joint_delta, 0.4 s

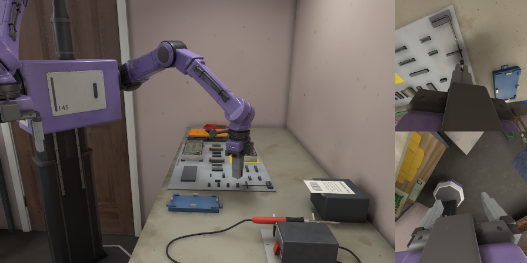R joints 169 -16 -13 121 40 -63 -8, 416 -280 229, 0 0 -100, 0 -100 0, 94. L joints 115 3 -4 62 19 -62 24, 629 288 55, 0 0 -100, 21 -98 0, 5. Torso joints 749. Base. Camera 1125 -410 439, -67 69 -27, 72 70 -1

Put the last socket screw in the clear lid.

L667488431757545597653495 B500500500
